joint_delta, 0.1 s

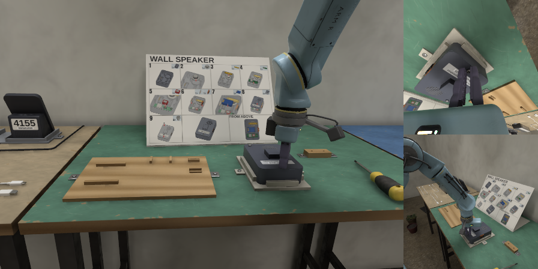R joints 12 31 0 115 -11 40 -66, 507 -94 860, 0 0 -100, -69 72 0, 8. Torso joints 459. Base. Camera 79 264 1091, 89 -34 -31, -35 -94 3

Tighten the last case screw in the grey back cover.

R434504418496567504727497 B500500500
